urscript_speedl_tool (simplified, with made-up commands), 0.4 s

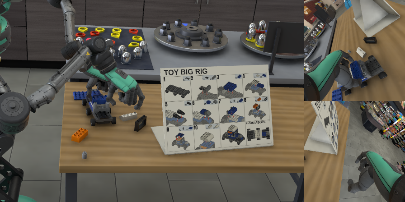R -22 765 1436, 0 100 0, 97 0 -23, 39, tips 15 10 115, 15 84 116, 6 43 74, -10 41 66, -21 39 59. L -122 887 1718, 2 100 -2, -95 1 -32, 39, tips 14 -10 124, 14 -83 125, 7 -45 63, -10 -42 56, -22 -42 51. Base. Camera 969, 4 46 89, 100 -8 0

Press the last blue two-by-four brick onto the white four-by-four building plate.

right: speedl(in_tool([0.000, 0.000, 0.000, 0.00, 0.00, 0.00]), a=5)
right: rq_move(151)
right: set_thumb([0.000, 0.000, 0.000])
right: set_index([0.000, 0.000, 0.000])
right: set_middle([0.000, 0.000, 0.000])
right: set_ring([0.000, 0.000, 0.000])
right: set_little([0.000, 0.000, 0.000])
left: speedl(in_tool([-0.001, 0.000, 0.020, 0.00, 0.00, 0.00]), a=5)
left: rq_move(192)
left: set_thumb([0.008, -0.043, -0.016])
left: set_index([0.007, 0.039, -0.017])
left: set_middle([0.000, 0.000, 0.000])
left: set_ring([0.000, 0.000, 0.000])
left: set_little([0.000, 0.000, 0.000])
set_base([0.000, 0.000, 0.000])
